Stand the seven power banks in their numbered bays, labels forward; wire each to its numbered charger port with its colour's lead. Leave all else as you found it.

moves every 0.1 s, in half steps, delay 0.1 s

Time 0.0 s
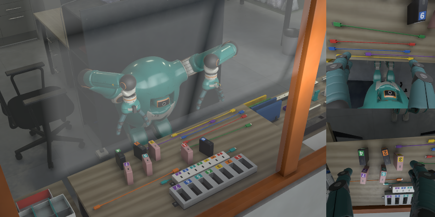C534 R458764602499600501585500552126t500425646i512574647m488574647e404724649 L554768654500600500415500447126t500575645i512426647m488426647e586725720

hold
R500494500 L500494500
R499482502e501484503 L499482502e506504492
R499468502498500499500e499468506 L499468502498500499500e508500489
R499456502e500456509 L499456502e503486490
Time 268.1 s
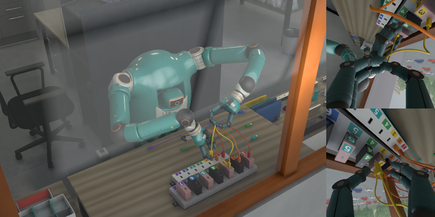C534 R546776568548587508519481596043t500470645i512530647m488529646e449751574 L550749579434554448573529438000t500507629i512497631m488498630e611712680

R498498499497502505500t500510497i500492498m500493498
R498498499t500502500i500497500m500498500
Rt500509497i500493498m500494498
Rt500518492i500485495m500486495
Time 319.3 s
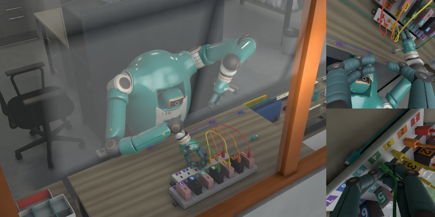C534 R536802575548585481587451503000t500500638i512516647m488491639e439779583 L552743609473596503448488416022t500521629i512482630m488482630e599697674

Rt500479507i500505499m500525507 L516520544491552473500t500497500
R504500502t500478507i500507499m500529507 L517524542492552476500t500497498i500503499m500503499
R502494501i500507500m500534507 L513524536493552483500t500498500i500501500m500501500
R499492502t500484504i500505500m500525504 L511530532496552491500t500497498i500503499m500503499
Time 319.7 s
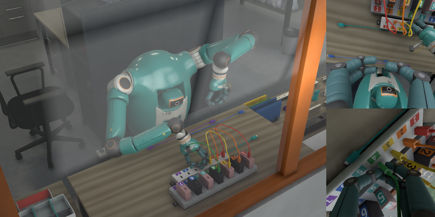C534 R537801575549585481587451503009t500489642i512520646m488511645e439778583 L557748620497600501415498448014t500517629i512485630m488485630e602694680

R496490504t500487503i500502500m500508501 L511536528498554495500t500500501i500499501m500500501
R495480511t500488503i500499500m500498500 L511536523501554498500i500499501
R491472522t500490503i500499500 L509534522502554501500e519518516
R486468538t500495501i500503500m500501500 L510534525500556500500m500499500
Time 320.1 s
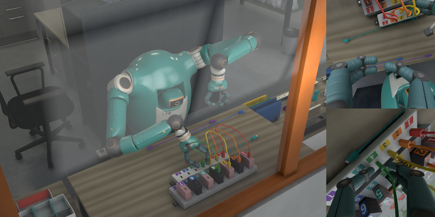C534 R536798576548585481587451503031t500476645i512523646m488525647e440777582 L559755625500600500402500481013t500516629i512486630m488486631e606698683

R481468555t500499499 L508536524500556500500
R477472571t500501499 L511540523502554501500
R474472574500496500500 L511536523502554501500
R469474570497490501500t500497500i500505500m500505500 L511534523500556500500
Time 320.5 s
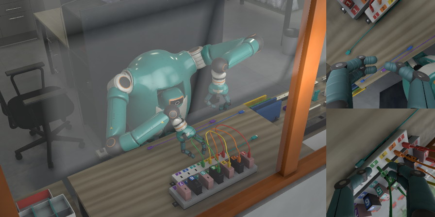C534 R532791588548585481587451503036t500472646i512525646m488525647e440775582 L561762631500600500403500523014t500516629i512485631m488485631e610703686

R460474552495482502500t500496500i500506500m500505500 L509534522500556500500
R452474529494472504500i500505500 L509536522500554500500e512518515
R444474501491460504500 L511538519500552500500e512518515
R436470481488452505500 L512540511502548501500e512524511
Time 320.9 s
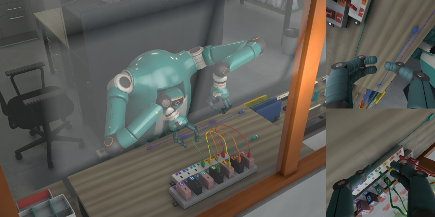C534 R524785599550585484586452517044t500469646i512530647m488530647e436773580 L563770636500600500421500561014t500516629i512485631m488485631e614708690

R431468472488448505500e407468507 L519544494502538501500
R429466467487446504500e411470513 L526550480500528500500
R430472465486444506500e418472517 L533562461500518500500
R432468466486446506500e432470519 L539562446500508500500
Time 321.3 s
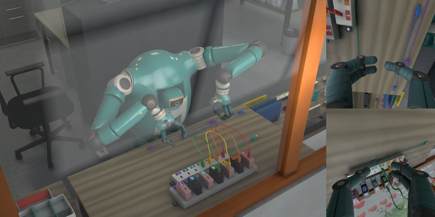C534 R509778594551586496574458552045t500468646i512531647m488531647e417766582 L567780635500600500443500582014t500516629i512485631m488485631e616715691

R430468465486446506500e441472519 L540564438
R430470465486446506500e453478517 L541564436
R431472468488446505500 L535556444
R435470469487448504500e464466513 L529542456498500499500
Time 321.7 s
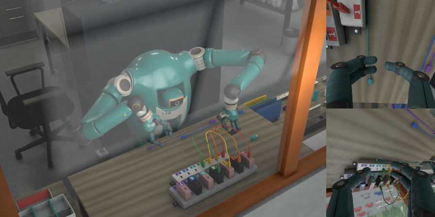C534 R491770586547588508544469585046t500468646i512531647m488531647e401759587 L577795621500600501446499584014t500516629i512485631m488485631e615725682

R446476475488456505500e463454511 L519530471
R457480478491464504500e470452510 L511518483
R471486486494476504500e478464509 L505508491
R482490491495486502500e486476506 L502500496
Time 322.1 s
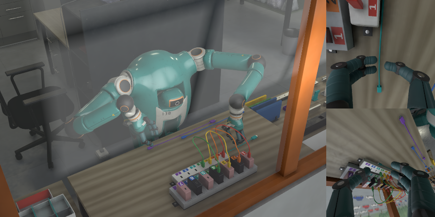C534 R481765581541590515518476595046t500468646i512531647m488531647e396752588 L580801615500600500446500584014t500516629i512485631m488485631e614728680

Re494490504
R499500497
hold
R500504500
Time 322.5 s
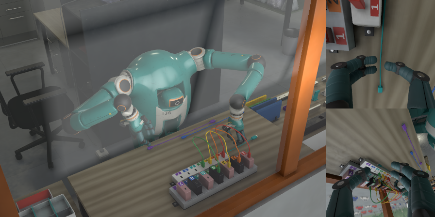C534 R479764580539591515512478597046t500468646i512531647m488531647e394748589 L580801615500600500446500584014t500516629i512485631m488485631e614728680

hold
hold
L500508500
L500520500
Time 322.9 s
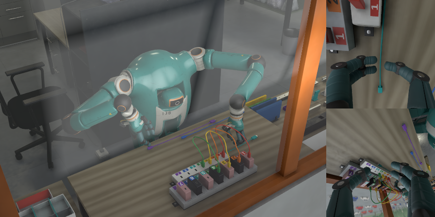C534 R479764580539591515512478597046t500468646i512531647m488531647e394748589 L580802615500600500446500584014t500516629i512485631m488485631e614728680

L500534500
L501542498
L501542498
L500538500
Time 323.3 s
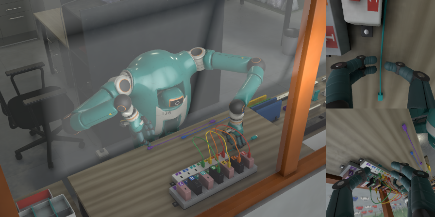C534 R479764580539591516512478597046t500468646i512531647m488531647e394748589 L581809615500600500446500584014t500516629i512485631m488485631e614731679

L500528500
L500518500
L500512500
L500508500
